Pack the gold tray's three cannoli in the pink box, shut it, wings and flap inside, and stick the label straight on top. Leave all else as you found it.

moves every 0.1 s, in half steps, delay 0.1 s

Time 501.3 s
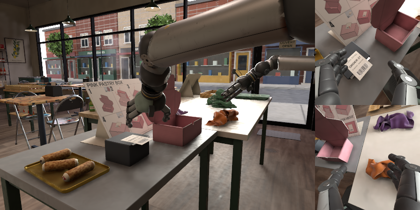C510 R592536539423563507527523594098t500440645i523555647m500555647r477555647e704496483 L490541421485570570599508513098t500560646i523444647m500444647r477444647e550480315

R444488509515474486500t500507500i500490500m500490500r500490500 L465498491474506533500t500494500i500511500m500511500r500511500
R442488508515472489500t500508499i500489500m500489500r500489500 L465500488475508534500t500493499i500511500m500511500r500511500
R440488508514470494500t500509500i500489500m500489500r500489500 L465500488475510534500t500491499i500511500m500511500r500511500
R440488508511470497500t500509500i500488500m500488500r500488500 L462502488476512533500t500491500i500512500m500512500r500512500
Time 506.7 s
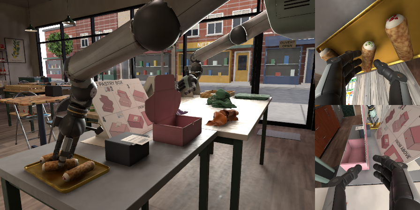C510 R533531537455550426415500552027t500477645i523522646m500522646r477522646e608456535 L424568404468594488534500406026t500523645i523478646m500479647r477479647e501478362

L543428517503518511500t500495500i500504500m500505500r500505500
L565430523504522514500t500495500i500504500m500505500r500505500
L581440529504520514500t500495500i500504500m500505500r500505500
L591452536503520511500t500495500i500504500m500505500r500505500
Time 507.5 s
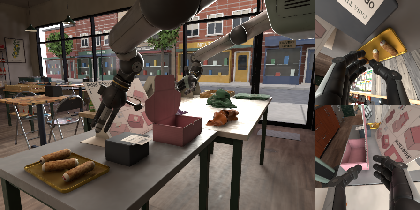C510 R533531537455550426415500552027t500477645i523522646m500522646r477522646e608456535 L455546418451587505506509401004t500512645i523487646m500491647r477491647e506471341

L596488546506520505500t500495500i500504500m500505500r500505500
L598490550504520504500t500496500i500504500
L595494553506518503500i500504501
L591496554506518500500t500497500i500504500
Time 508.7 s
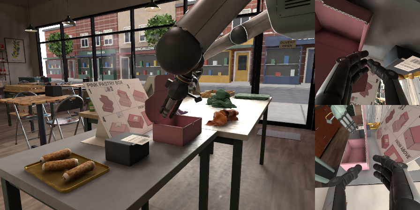C510 R533531538455550426415500552027t500477645i523522646m500522646r477522646e608456535 L509544456460587530468518407000t500507645i523493646m500493648r477498646e512490364

L521500521497504497500e450456560
L523498523498506496500t500497498e468466551
L529498534498508496500e474468560
R504496496500500500500 L544500558497510495500e476462596
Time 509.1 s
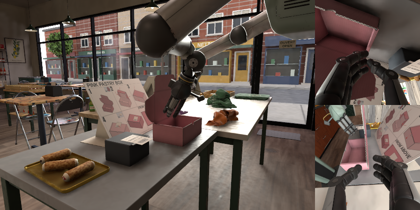C510 R533531538455550426415500552027t500477645i523522646m500522646r477522646e608456535 L513544462463588531464517408000t500507645i523493646m500493648r477498646e501480377

L553500579493512493500e484460623
L552498589493514493500e496454628
L547500585491514495500e501452613
L538502574491514495500m500504499e507454597
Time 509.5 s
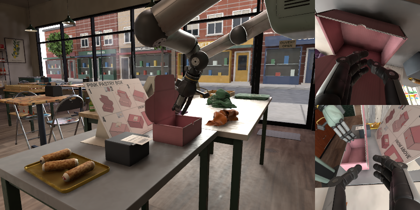C510 R533531538455550426415500552027t500477645i523522646m500522646r477522646e608456535 L523545479470591530456515411000t500507645i523493646m500493647r477498646e497472400

L529504558493512496500e507456576
L518510540493510496500e507464555
L511512526496508496500m500504498e505474534
L506508511497506497500e501488514
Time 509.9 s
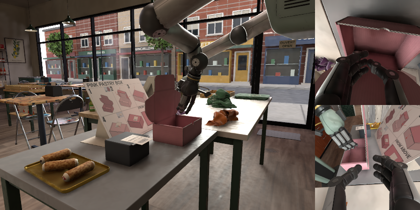C510 R533531538455550426415500552027t500477645i523522646m500522646r477522646e608456535 L529547491475593526449510414000t500507645i523493646m500493648r477498646e499462418

hold
L501498496m500503499
Lt500498499
hold
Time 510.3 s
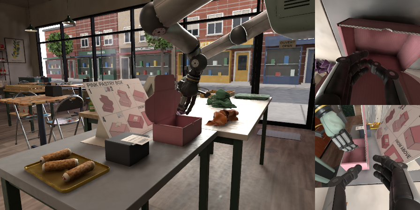C510 R533531538455550426415500552027t500477645i523522646m500522646r477522646e608456535 L529548492476594526448510415000t500507645i523493646m500493648r477498646e499461420

hold
L500500497
L498500496
hold
hold
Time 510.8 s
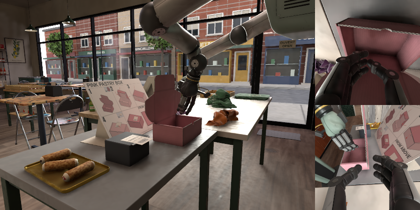C510 R533531538455550426415500552027t500477645i523522646m500522646r477522646e608456535 L529548492476594526448510415000t500507645i523493646m500493648r477498646e499461420

L493496481506492503500
L483494458510486504500t500501499i500497500m500500499r500496501
L468494434512484505500t500512501i500488501m500489500r500486502
L457492419510482506500t500522500i500482501m500486499r500479501
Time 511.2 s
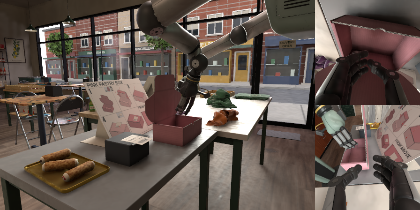C510 R533531538455550426415500552027t500477645i523522646m500522646r477522646e608456535 L526547486473592529453513413000t500508644i523492646m500492647r477496646e497461416

L448490411510480506500t500522501i500481501m500479500r500483500e468488418
L445490411509480508500t500516500i500487500r500484500
L443492411505482510500m500490500
L440492414503482508500r500494500
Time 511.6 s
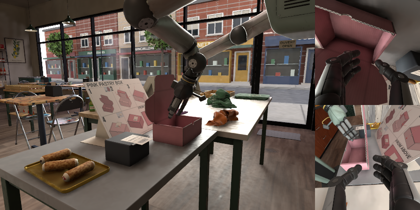C510 R533531537455550426415500552027t500477645i523522646m500522646r477522646e608456535 L514546467463588530466517408039t500529645i523473647m500472647r477475647e491460398

L436494419502480507500t500501500m500499500
L433494419500480508500e490474421
L432496423499480507500e490470424
L429496429496482504500
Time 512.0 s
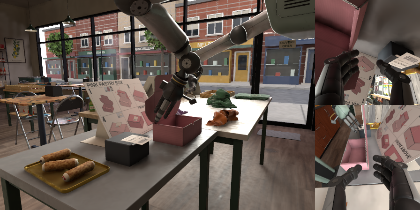C510 R533531537455550426415500552027t500477645i523522646m500522646r477522646e608456535 L500544449454585525478517404043t500531645i523471647m500470647r477471647e488456379

L424498429495482503500
L421500435496482502500
L420502437496480499500
L417502440494482497500
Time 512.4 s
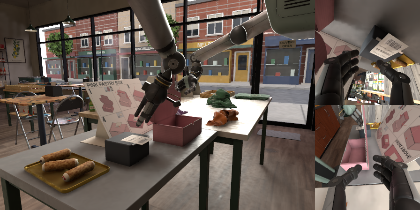C510 R533531537455550426415500552027t500477645i523522646m500522646r477522646e608456535 L482545434450585515492513401043t500531645i523471647m500470647r477471647e488450362

L415504445496482496500e505474464
L412506446494482495500
L411508450494482495500
L411510453495484493500
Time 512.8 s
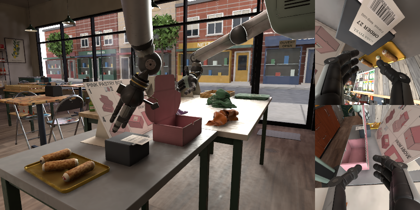C510 R533531537455550426415500552027t500477645i523522646m500522646r477522646e608456535 L463546421452587504506508401043t500531645i523471647m500470647r477471647e490444353

L410512454497484492500
L411516455497482492500
L414518461498482490500
L417522466497484489500e488506538
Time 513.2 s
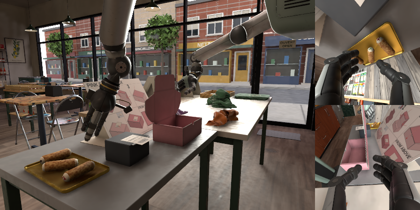C510 R533531537455550426415500552027t500477645i523522646m500522646r477522646e608456535 L442550411458590496520505402043t500531645i523471647m500470647r477471647e490444352

L427524470497486492500
L442522481498486493500
L464524486498488493500
L478522491498490493500
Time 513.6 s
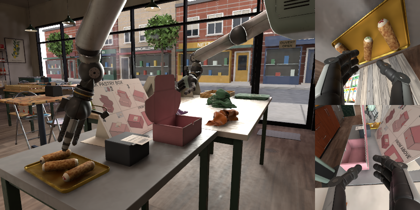C510 R533531537455550426415500552027t500477645i523522646m500522646r477522646e608456535 L427556405465593490531501405043t500531645i523471647m500470647r477471647e488446359

L493510496
L500500497500498500500
hold
hold
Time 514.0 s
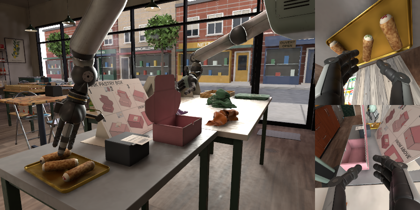C510 R533531537455550426415500552027t500477645i523522646m500522646r477522646e608456535 L425559404468594488534500406043t500531645i523471647m500470647r477471647e487449364

hold
hold
L503498503
L504498504
hold
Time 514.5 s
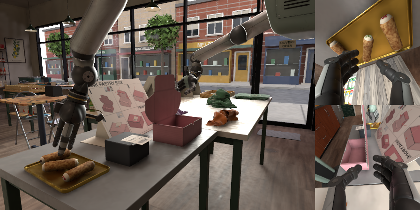C510 R533531537455550426415500552027t500477645i523522646m500522646r477522646e608456535 L425559404468594488534500406043t500531645i523471647m500470647r477471647e487449364

hold
hold
L501514499
L500532500
L499540501
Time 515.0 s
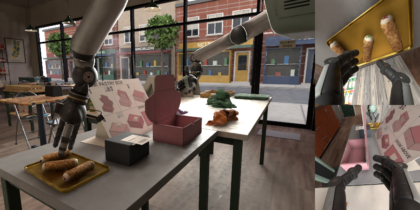C510 R533531537455550426415500552027t500477645i523522646m500522646r477522646e608456535 L425560405468594488534500406043t500531645i523471647m500470647r477471647e487449365

L497540500
L500534497
L501524499
L501512499
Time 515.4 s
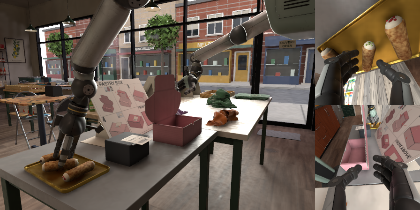C510 R533531537455550426415500552027t500477645i523522646m500522646r477522646e608456535 L424569405468594488534500406043t500531645i523471647m500470647r477471647e488455369

hold
L503496500
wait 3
Lt500496500i500504500m500505500r500504500
Lt500494500i500505500m500506500r500506500
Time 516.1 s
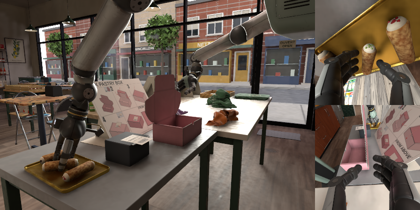C510 R533531537455550426415500552027t500477645i523522646m500522646r477522646e608456535 L424571404468594488534500406043t500531645i523471647m500470647r477471647e488456370

Li500505500m500506500
Lt500494500i500505500m500506500r500506500
Lt500494500i500505500m500506500r500506500
Lt500494500i500505500m500506500r500506500
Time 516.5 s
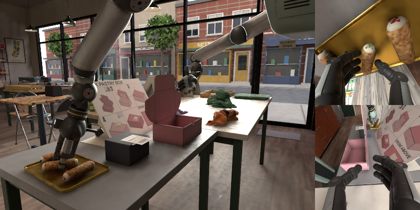C510 R533531537455550426415500552027t500477645i523522646m500522646r477522646e608456535 L424571404468594488534500406031t500526645i523477647m500477647r477477647e488456370

Lt500499500i500505500m500502500r500506500
Lt500498499i500501499m500502499r500501499
Lt500492497i500503498m500505498r500503498
Lt500485495i500505498m500507498r500505498
Lt500482494i500507498m500509497r500507498
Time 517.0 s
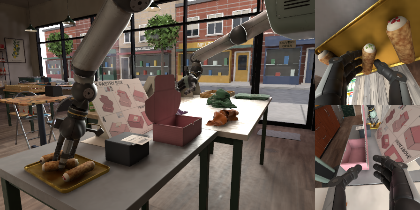C510 R533531537455550426415500552027t500477645i523522646m500522646r477522646e608456535 L424571404468594488534500406026t500524645i523480646m500480647r477481647e488456370

Lt500484494i500508498
Lm500510497r500507498
Lt500486495
hold
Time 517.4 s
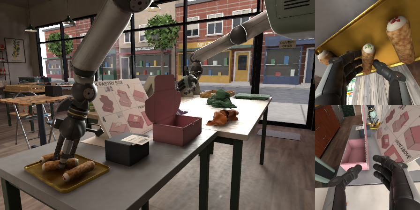C510 R533531537455550426415500552027t500477645i523522646m500522646r477522646e608456535 L424571404468594488534500406023t500521645i523480646m500480647r477482646e488456370

hold
L503476500
L507454501500502503500
L523436507502510507500
L543426515502518510500e500452443
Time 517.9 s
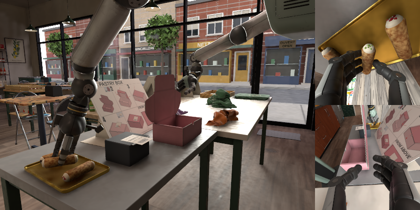C510 R533531537455550426415500552027t500477645i523522646m500522646r477522646e608456535 L424567405467594489534500406023t500520645i523481646m500480647r477483646e488453367

L564428525502520513500
L581438532504520514500
L590452535505520512500
L593460537503520511500
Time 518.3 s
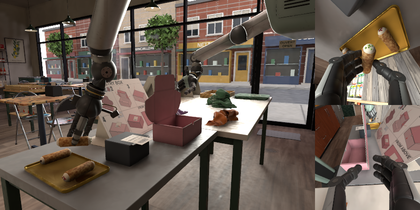C510 R533531537455550426415500552027t500477645i523522646m500522646r477522646e608456535 L437552410457590496519505402023t500521645i523481646m500480647r477484646e489444354

L597470538503520508500
L599476540506518508500
L596482543507518507500e499500507
L597486544506520505500
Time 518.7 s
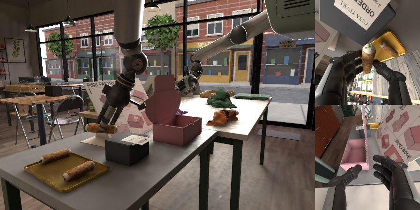C510 R533531537455550426415500552027t500477645i523522646m500522646r477522646e608456535 L457545419451587506504510401023t500521645i523481646m500480647r477484646e491443348

L596490548504520504500m500511496r500504499
L598496552504518501500
L590498556506518500500
L590498559504520498500
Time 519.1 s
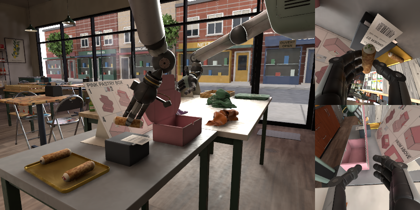C510 R533531537455550426415500552027t500477645i523522646m500522646r477522646e608456535 L478543430450585517490513401023t500521645i523481646m500480647r477483646e490445353

L589498563503518497500e487528572
L584502565503518494500e491526583
L580502569501518493500
L576502574500518494500
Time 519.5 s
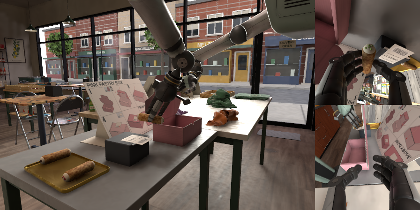C510 R533531537455550426415500552027t500477645i523522646m500522646r477522646e608456535 L496543444455585526476517404023t500521645i523481646m500480647r477483646e488451366

L574500579498516493500
L568500580495516493500e510522608
L564500584495516493500e518514609
L559500587494514495500e520508606
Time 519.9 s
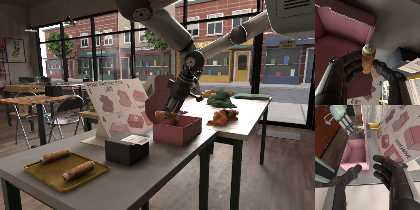C510 R533531537455550426415500552027t500477645i523522646m500522646r477522646e608456535 L512544461464588530465517408023t500521645i523481646m500480647r477483646e489458388

L555498589493514493500e522488611
L547498585493514493500e526482601
L538502574493514496500e527492578
L532504563493512496500
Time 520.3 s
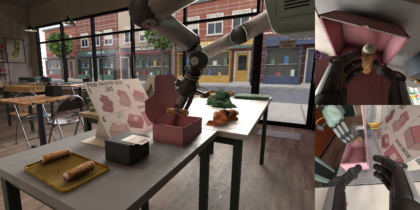C510 R533531538455550426415500552027t500477645i523522646m500522646r477522646e608456535 L524545481471591529456514412023t500521645i523481646m500480647r477483646e493457411

L520510544493510496500
L511514526494508497500
L506508511499506499500
hold
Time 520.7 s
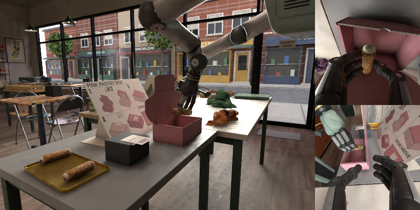C510 R533531538455550426415500552027t500477645i523522646m500522646r477522646e608456535 L529548492475593526449510415023t500521645i523481646m500480647r477483646e499458422

hold
hold
hold
hold
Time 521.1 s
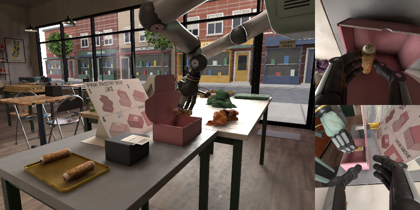C510 R533531538455550426415500552027t500477645i523522646m500522646r477522646e608456535 L529548492476593526448510415023t500521645i523481646m500480647r477483646e499458422

L500500497
L500500494
hold
hold
hold
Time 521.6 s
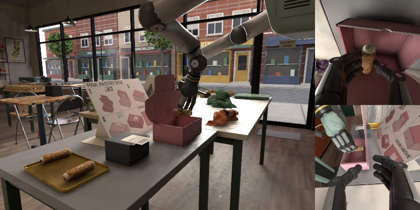C510 R533531538455550426415500552027t500477645i523522646m500522646r477522646e608456535 L529548492476593526448511415023t500521645i523481646m500480647r477483646e498458421

L500514503
L500534508
L501548511
L501552514
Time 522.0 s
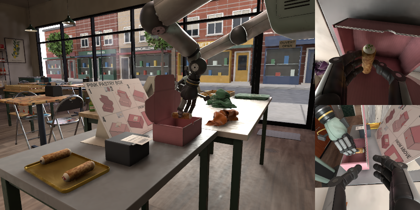C510 R533531538455550426415500552027t500477645i523522646m500522646r477522646e608456535 L529553493476593526448510415023t500521645i523481646m500480647r477483646e499460422

L500550508
L502546504e513516506
L501542501
L501538499
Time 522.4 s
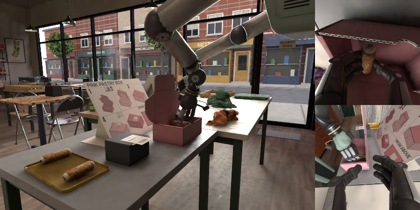C510 R533531538455550426415500552027t500477645i523522646m500522646r477522646e608456535 L529564496476593526448510415023t500521645i523481646m500480647r477483646e503465423

L501530496
L500520497
L501510499
hold
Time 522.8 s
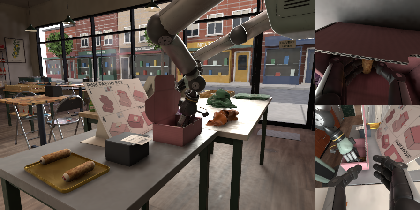C510 R533531538455550426415500552027t500477645i523522646m500522646r477522646e608456535 L528571495476593526448510415023t500521645i523481646m500480647r477483646e504468423

hold
Lt500487495i500508497m500512495
Lt500490497i500506498m500509497r500503499
Lt500497499i500502500m500503499r500501500
Lt500501500i500499500m500499500r500499500
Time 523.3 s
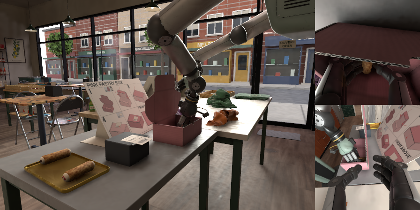C510 R533531538455550426415500552027t500477645i523522646m500522646r477522646e608456535 L529571495476593526448510415023t500521645i523481646m500480647r477483646e505468423

hold
Li500499500m500499500r500499500
Lt500500499i500499500m500499500r500498500
Lt500502500i500497500m500497500r500496500
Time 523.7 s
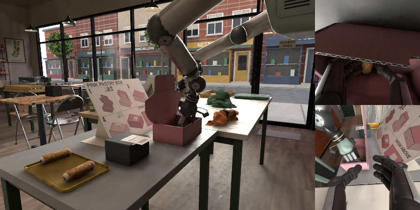C510 R533531538455550426415500552027t500477645i523522646m500522646r477522646e608456535 L529571495476593526448510415028t500523645i523479647m500478647r477482646e505468423

Lt500505500i500494500m500495500r500492500
Lt500505500i500496500
Lt500503500m500498499
L500496497
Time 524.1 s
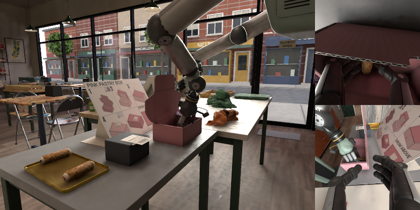C510 R533531538455550426415500552027t500477645i523522646m500522646r477522646e608456535 L529571495476593526448510415036t500527645i523474647m500473647r477475646e505468423

L500476497m500501500
L501450496
L505424491e483466504
L505408486500498500500
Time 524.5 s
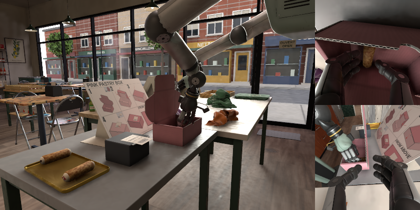C510 R533531538455550426415500552027t500477645i523522646m500522646r477522646e608456535 L529564495476593527448511415036t500527645i523474647m500474647r477474646e503466422

L496410472503490500500
L483424456506482500500e469456478
L462456434507476498500e462456458
L446482417508474500500e459474429
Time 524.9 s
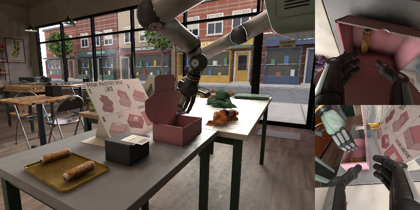C510 R533531538455550426415500552027t500477645i523522646m500522646r477522646e608456535 L527546488474592528456514412036t500527645i523474647m500474647r477474646e497457419

L440496409507474501500e462492410
L440500409507474501500e471492407
L439502406506474503500
L441500410504474504500
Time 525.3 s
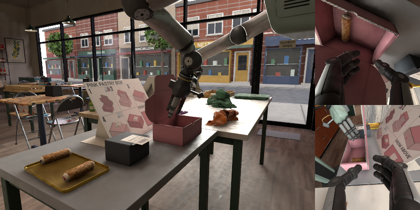C510 R533531537455550426415500552027t500477645i523522646m500522646r477522646e608456535 L513545468468591527474519405036t500527645i523474647m500474647r477474646e489453401

L438500413503472503500
L437502414500470503500
L437500414499468504500e496484432
L436500416499466504500e498480439
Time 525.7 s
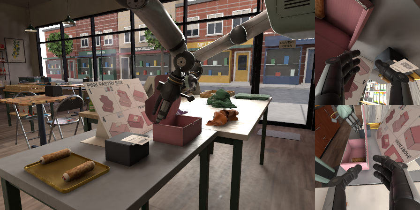C510 R533531537455550426415500552027t500477645i523522646m500522646r477522646e608456535 L499546449461590521495520402036t500527645i523474647m500474647r477474646e486451380

L435498420497464503500e500482449
L433500419493464502500e502486456
L430500422492462500500e502486464
L425500422491458498500e502486467
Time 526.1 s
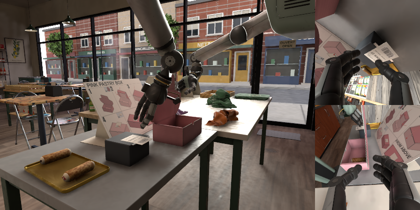C510 R533531537455550426415500552027t500477645i523522646m500522646r477522646e608456535 L484546431455589507521518404036t500527645i523474647m500474647r477474646e486447367

L424502426491458495500e501486474
L421504427493458493500e503486481
L421508432494458492500
L420514434495458490500
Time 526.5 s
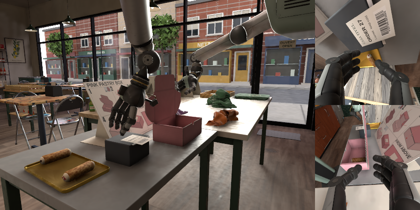C510 R533531537455550426415500552027t500477645i523522646m500522646r477522646e608456535 L467547414461591488551511415036t500527645i523474647m500474647r477474646e487444360

L421520438497460492500
L423524442498462490500
L435528453498466490500
L451530462498470493500
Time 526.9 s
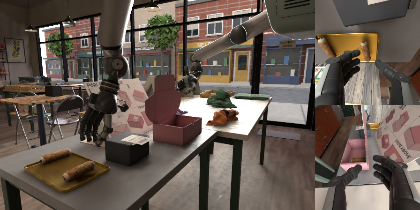C510 R533531537455550426415500552027t500477645i523522646m500522646r477522646e608456535 L449552400474593476575504434036t500527645i523474647m500474647r477474646e488444359

L470528476498474496500
L484522488500482497500
L496510496
L501502499500498500500
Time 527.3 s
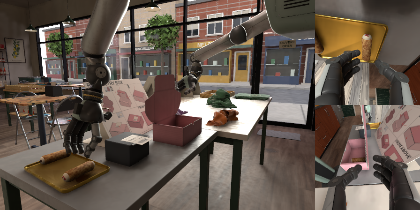C510 R533531537455550426415500552027t500477645i523522646m500522646r477522646e608456535 L443559395482594471585500447036t500527645i523474647m500474647r477474646e487448364

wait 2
L503496500
hold
L504496501
L504496501
